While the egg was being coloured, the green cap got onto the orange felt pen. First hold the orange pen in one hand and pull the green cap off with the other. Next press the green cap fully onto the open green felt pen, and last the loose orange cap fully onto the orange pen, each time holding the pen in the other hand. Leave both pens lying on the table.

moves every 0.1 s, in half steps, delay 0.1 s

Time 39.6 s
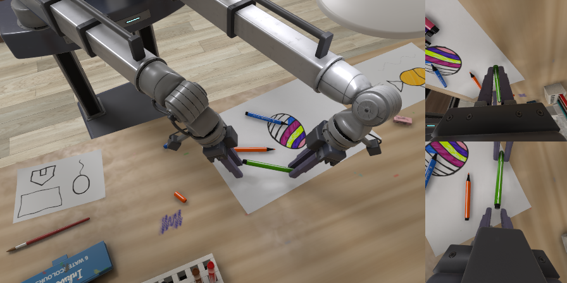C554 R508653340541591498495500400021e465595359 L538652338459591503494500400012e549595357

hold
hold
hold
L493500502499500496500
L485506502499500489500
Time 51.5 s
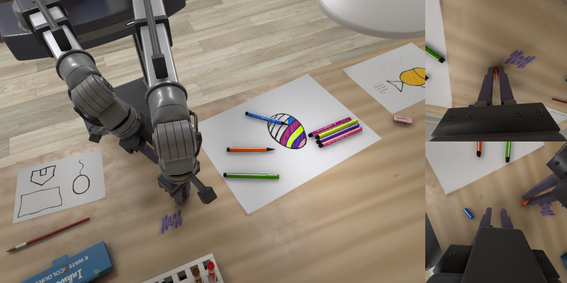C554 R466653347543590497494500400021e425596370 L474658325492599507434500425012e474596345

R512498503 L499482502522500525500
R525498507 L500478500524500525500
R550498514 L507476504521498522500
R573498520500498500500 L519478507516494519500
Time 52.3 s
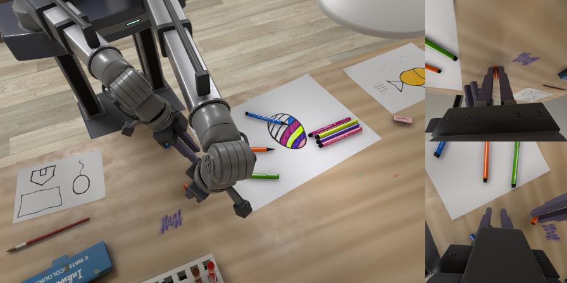C554 R485653352543590498496500400021e442596373 L482653328466591525440500420012e495596336

R596498526 L611498533500468500500
R577498521500498500500 L611498533501468498500
R548498513 L611498534501468498500
R525498509 L609498534501468498500
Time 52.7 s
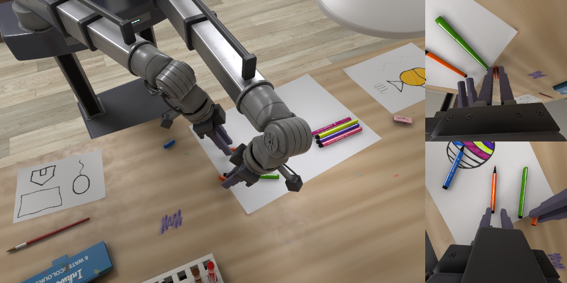C554 R505653357542591499497500400021e460596375 L503653334461591517459500409012e516596346

L609498534500468500500
L609498534500470500500
L601498532500472500500
L590498527500474500500
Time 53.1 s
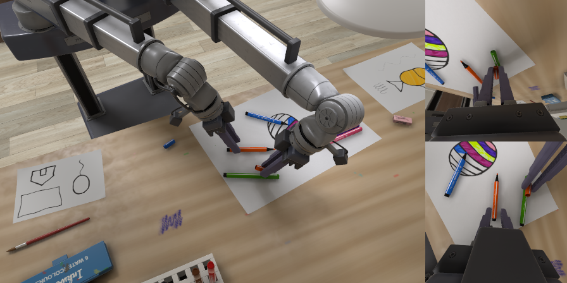C554 R508653358542591499497500400021e463596376 L525653341459591509479500402012e537596356

L567498520500480500500
R500498500 L542498514501488498500
L519498507501494498500
hold
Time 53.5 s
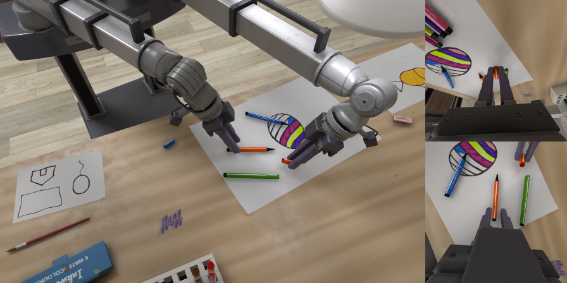C554 R508653358542591499497500400021e463596376 L540653345458591503494500400012e550596363

hold
hold
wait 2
L496496499
hold
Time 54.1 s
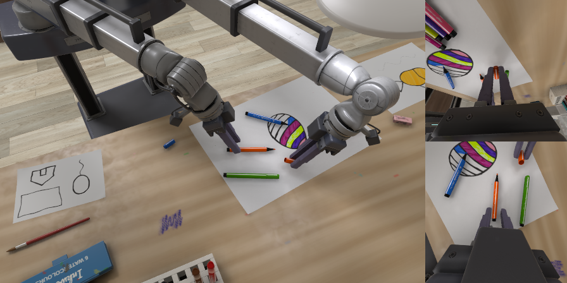C554 R508653358542591499497500400021e463596376 L541653345458591502495500400012e551596363

hold
L498496501
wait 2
R498500501501500504500
R497504503500498508500
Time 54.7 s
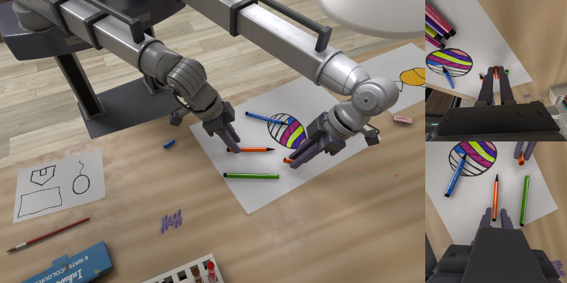C554 R508653358542591499497500400021e463596376 L540653345458591502495500400012e551596363

R496510505500498515500
R496514505501498521500
R497518503501498527500
R498518501500498531500
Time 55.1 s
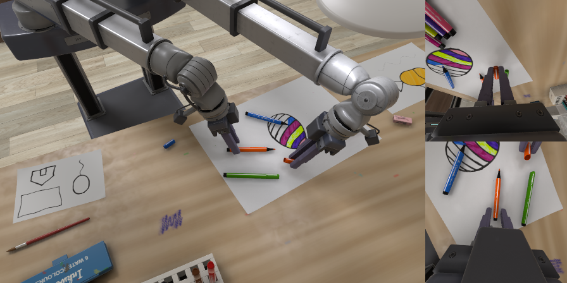C554 R507656359531595500498500400021e467596375 L540653345458591502495500400012e550596363

R498514501500500531500
R498508499501500527500
R498504499501500519500
R500502500501500513500
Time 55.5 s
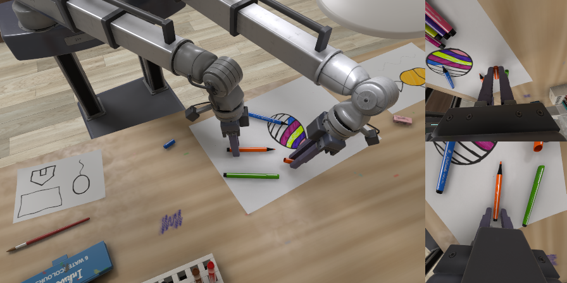C554 R507658359511599500499500400021e479596374 L540653345458591502495500400012e550596363

hold
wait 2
R498498501500500500479
hold
hold
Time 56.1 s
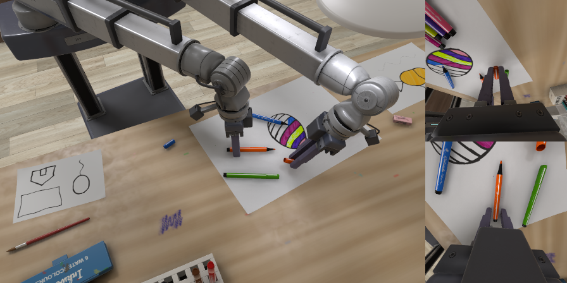C554 R507659359507600500498500400021e482596374 L540653345458591502495500400012e550596363

hold
hold
hold
hold
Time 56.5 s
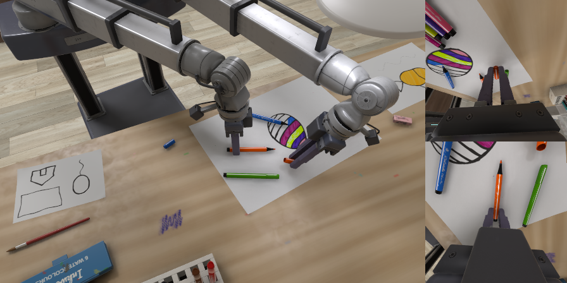C554 R507659359507600500498500400011e482596374 L540653345458591502495500400012e550596363

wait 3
R498494499 L498494501
R498482499e498486501 L498482501e502486501
R498468499e498472501 L500468500e502472501
R499464502e498466501 L500462500e502466501
R499474502e498476501 L500472500e502476501
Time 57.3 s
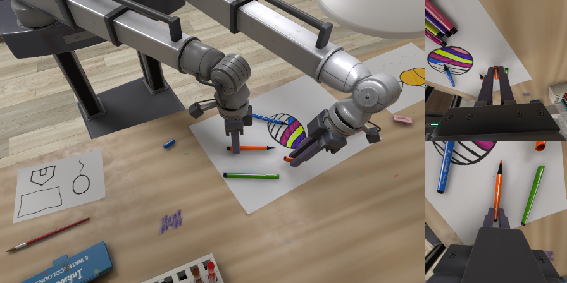C554 R507657359507600500498500400011e482593374 L540651345458591502495500400012e550593363

L498488501
hold
hold
hold
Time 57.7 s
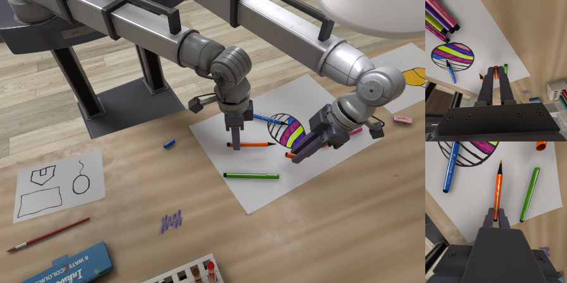C554 R507653359507600500498500400011e483590374 L540647345458591502495500400012e550590363

R499498498
R497498482499502498500 L498500499499500498500
R495498465 L498504501498500493500
R493498448500504500500 L498510501498500485500
R493496444500506500500 L498512501499500479500
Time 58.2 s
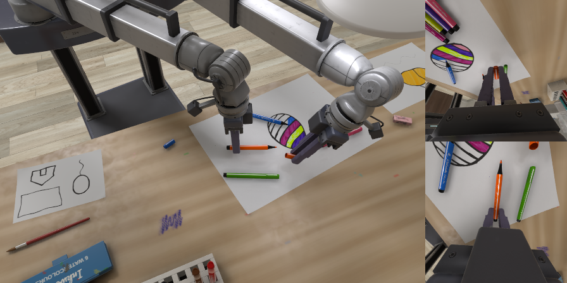C554 R507653356508600500498500400011e482590371 L540648345460592502495500400012e549590364

R495496459 L498516501500500471500
R497496481498502499500 L497516503499500466500
L497512503498500468500
L498508501497500472500
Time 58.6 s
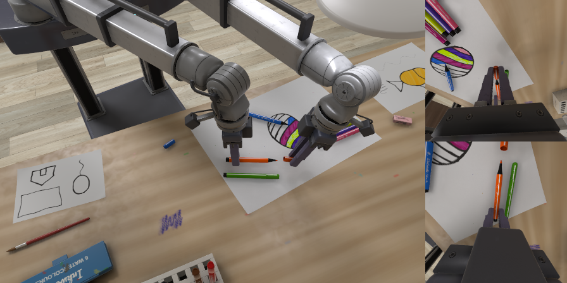C554 R506653347508600500495500400011e482590364 L540651345477597501494500400012e539590365

L498504501497498481500
L498500501499500487500
L499498502500500494500
hold
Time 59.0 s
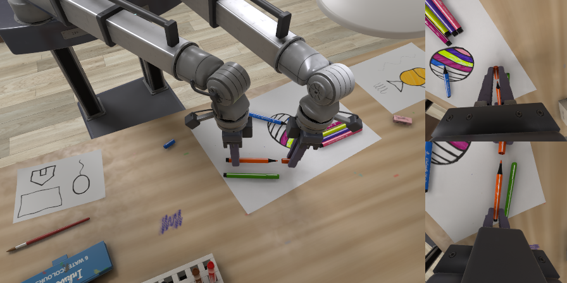C554 R506653347508600499495499400011e482590364 L539653346491600500495500400012e531590366

hold
hold
R498498501 L496498501
R496498501 L491498502
L485498502
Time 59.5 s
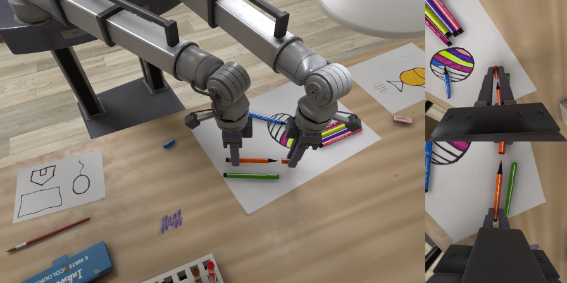C554 R506653347508600499495499400011e482590364 L539653346492600500495500400012e530590366

L481498501
L477498502
L475496501
L475496501
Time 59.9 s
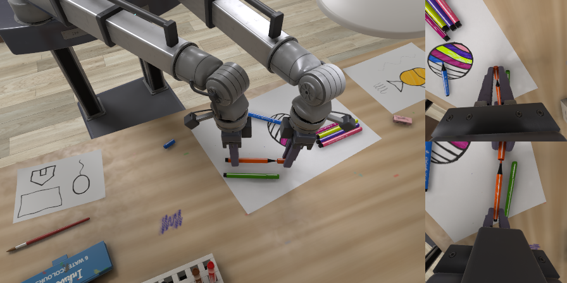C554 R506653347508600499495499400011e482590364 L536653346492600500495500400012e527590367

L477496502
R500496500 L479496502
R502496501 L483496502499500502500
R506496500501500498500 L485496502
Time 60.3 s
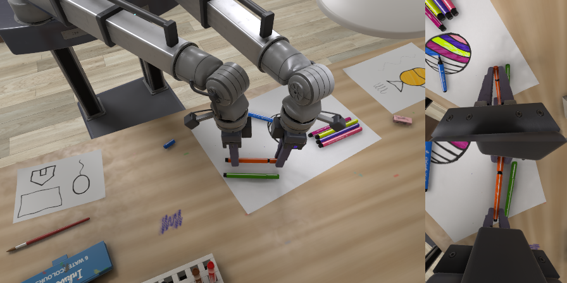C554 R506653347508600499495499400011e482590364 L532653346492600500495500400012e523590367

R512498501499500496500 L483498502501500504500
R516498500 L479498502
R521496499500502494500 L477496502500500506500
hold
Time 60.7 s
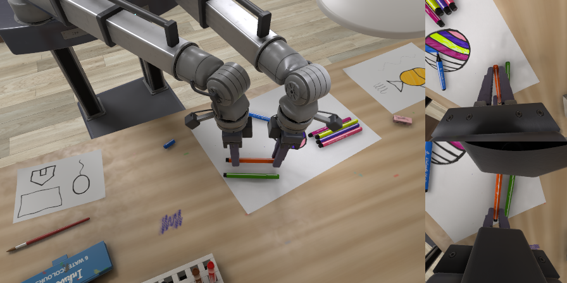C554 R507653347508600499495499400011e482590364 L530653346491600500495500400012e522590367

R515496500500500494500 L483496502
hold
hold
L487496501501502504500
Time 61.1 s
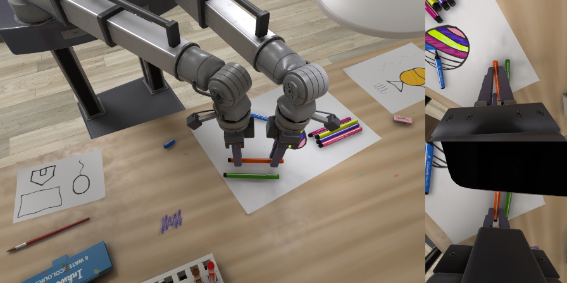C554 R508653347509600499495500400011e482590364 L529653346491600500496499400011e521590368

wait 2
R508496500 L489496503
R506496500499500498500 L491496502501500502500
R504496501500500500500 L496496501500500500500
R499496502 L498496501501500498500
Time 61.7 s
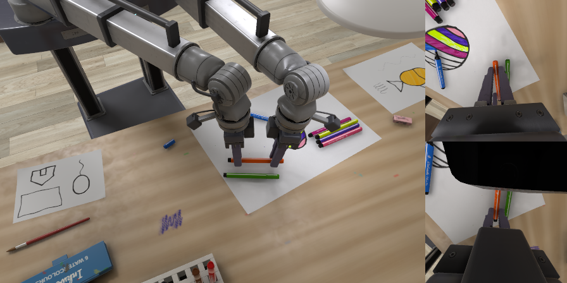C554 R508653347509600499495500400011e482590364 L529653346490600500495500400011e522590368

R498498501499500502500 L499498502
R496498501 L502498501501500498500
hold
hold
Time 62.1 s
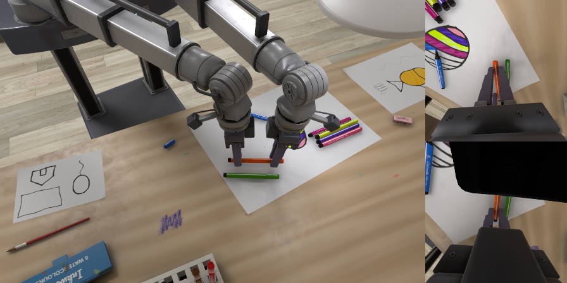C554 R508653347509600499495500400011e483590364 L529653346491600500495500400011e521590367

R496498501
R496506501e500508500 L502506501e500508500
R496520501e500522500 L502520501e500522500
R496530501e500532500 L502530501e500532500
R496528501e500530500 L502528501e500530500
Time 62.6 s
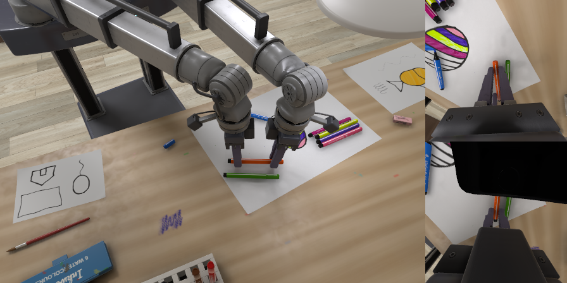C554 R508655347509600499495499400011e483592364 L529655346491600500495500400011e521592367

hold
hold
hold
hold
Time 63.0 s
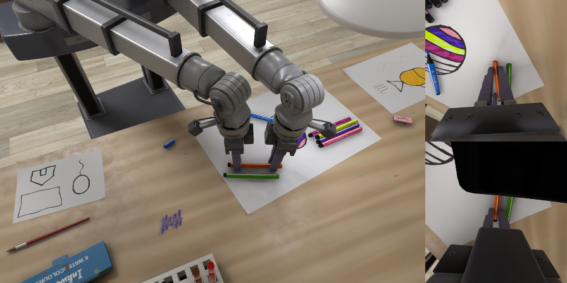C554 R508659347509600499495499400011e483596364 L529659346491600500495500400011e521596367

R496498501500500500510 L504498501501500498510
hold
hold
R496498501
hold
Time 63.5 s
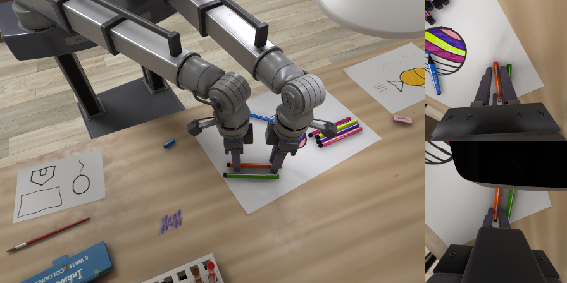C554 R507659347509600499495500400017e482596364 L529659346491600501495500400021e522596367

hold
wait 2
R499496502 L498496501
R499486502e502488499 L498486501e499488502
R500470500e502472499 L498468501e499472502
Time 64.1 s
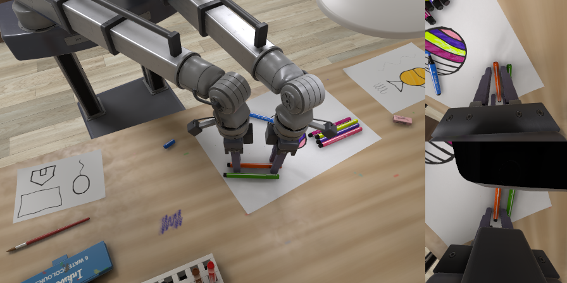C554 R507658347509600499495499400021e482596364 L529658346492600501495500400021e521596367

R498454499e502458499 L498452499e502458501
R498446499e502452499 L500446500e502452501
R498452501e502454499 L500450500e499454502
R499466502e502468499 L499466502e499468502
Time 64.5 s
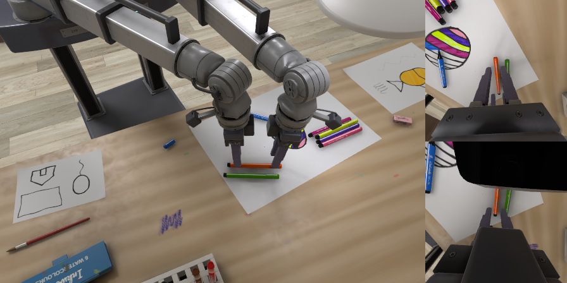C554 R507650347508600499495499400021e482589364 L529650346492600501495500400021e521589367

hold
hold
hold
hold
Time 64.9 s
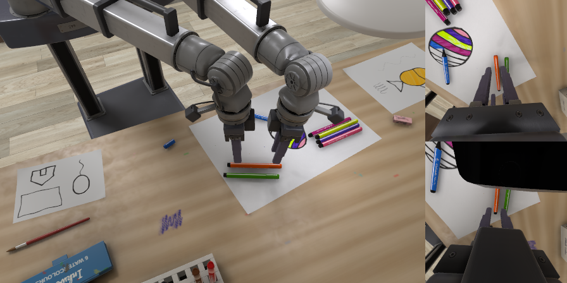C554 R507647347509600499495499400021e482585364 L529647346492600501495500400021e521585367

hold
hold
hold
hold
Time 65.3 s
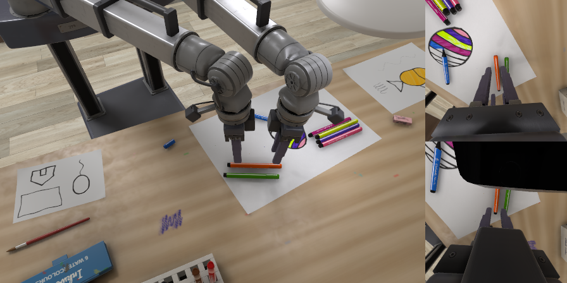C554 R507647347509600499495499400021e483585364 L529647346492600501495500400021e521585367

hold
hold
hold
hold
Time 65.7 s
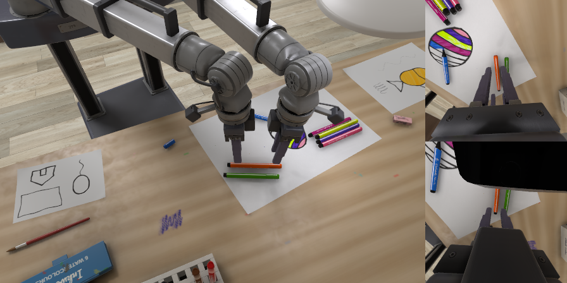C554 R507647347509600499495499400021e482585364 L529647346492600501495500400021e521585367

done
